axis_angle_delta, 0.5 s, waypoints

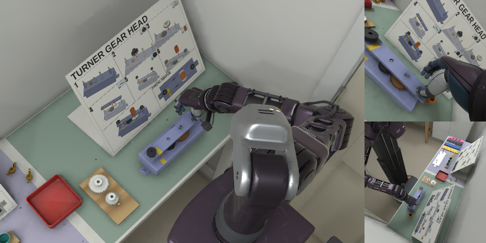R 398 -333 100, 1 0 -100, 99 15 1, 28, tips 13 19 104, 20 59 105, 5 59 105, -9 33 56, -18 33 50. Base. Camera 2 235 1323, 28 -39 -88, -72 -69 8

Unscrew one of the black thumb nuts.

position: -0.7 -4.5 -0.1; gripper: 2.9; thumb: -0.3 0.1 0.0; index: 0.0 0.0 0.0; middle: 0.0 0.1 0.0; ring: 0.0 0.0 0.0; little: 0.0 0.0 -0.1
base: 0.0 0.0 0.0
